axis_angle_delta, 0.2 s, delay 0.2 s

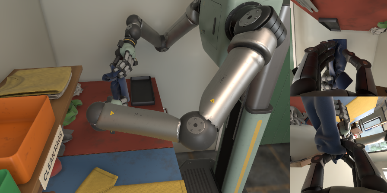R 509 19 1114, 33 82 -47, -85 48 22, 0, tips 0 -3 141, 23 0 144, 0 13 148, -23 1 143. L 522 54 987, -16 -92 -35, 99 -16 -1, 19, tips 0 19 145, 23 -18 147, 0 -18 147, -23 -18 147. Base. Camera 444 830 1511, -5 -84 -54, -100 7 -3

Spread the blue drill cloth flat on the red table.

right position: 0.0 0.0 0.0; thumb: 0.0 0.8 -0.4; index: 0.0 -0.2 -0.1; middle: 0.0 -1.4 -0.6; ring: 0.0 -0.1 -0.1
left position: -0.5 -0.6 0.1; gripper: 2.0; thumb: 0.0 0.1 0.0; index: 0.0 0.0 0.0; middle: 0.0 0.0 0.0; ring: 0.0 0.0 0.0
base: 0.0 0.0 0.0
